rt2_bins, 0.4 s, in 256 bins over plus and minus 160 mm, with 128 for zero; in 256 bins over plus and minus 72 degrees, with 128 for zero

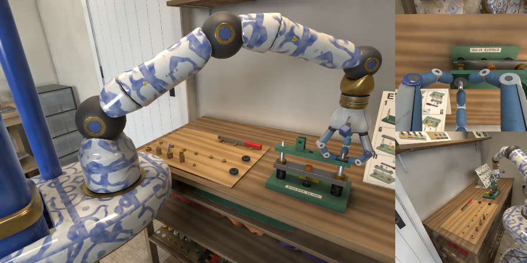R 542 -377 135, 1 0 -100, 31 95 1, 33, tips 0 -25 132, 21 12 132, -21 12 132. Base. Camera -104 -559 464, 59 72 -38, 76 -65 -6

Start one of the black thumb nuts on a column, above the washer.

0 128 128 143 128 128 128 196 128 128 128 128 128 128 128 128 128 128 128 128
